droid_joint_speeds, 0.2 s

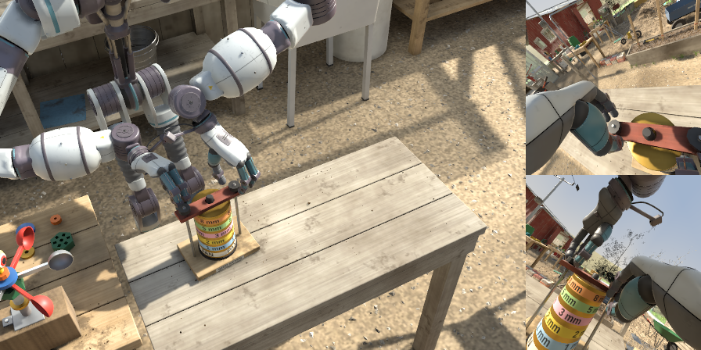R joints 42 53 -73 131 -43 -71 91, 576 -125 980, 74 4 -67, 67 3 74, 11, tips 22 42 154, 33 73 155, 9 74 154. L joints 103 26 -107 114 53 -95 124, 626 13 1019, 1 0 -100, -84 -54 0, 42, tips 21 -26 153, 33 -89 155, 9 -89 154. Torso joints 547. Base. Camera 1568 -449 2088, -61 36 -71, 55 83 -5

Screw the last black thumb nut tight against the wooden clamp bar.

[0.00, 0.00, 0.00, 0.00, 0.00, 0.00, 0.00, 0.90, 0.000, 0.000, 0.000, 0.000, 0.000, 0.000, 0.000, 0.000, 0.000, -0.01, 0.01, -0.01, 0.00, -0.02, 0.01, 0.00, 0.70, 0.000, -0.027, 0.002, 0.000, 0.010, 0.000, 0.000, 0.003, 0.000, 0.000, 0.000, 0.000, 0.00]
